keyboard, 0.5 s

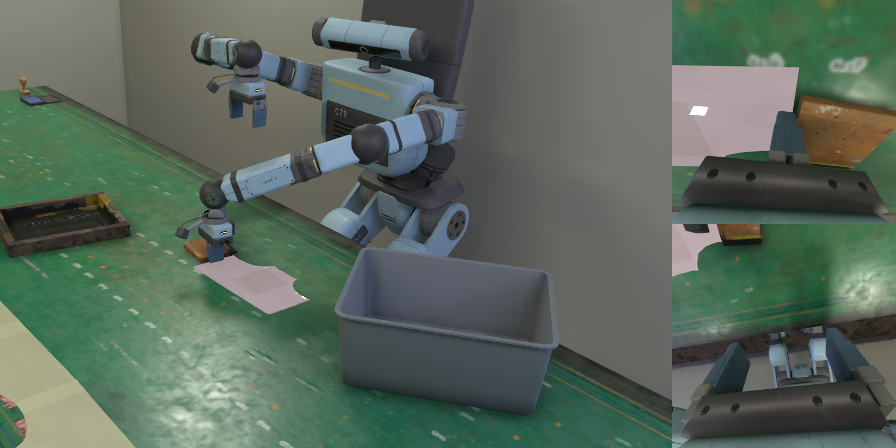R -215 576 2003, 0 100 0, -67 0 74, 94. L -271 879 1759, 0 100 -1, -56 0 83, 0. Camera 896, 2 40 92, 100 -5 0

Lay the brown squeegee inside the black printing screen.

L> a33 w74 q2
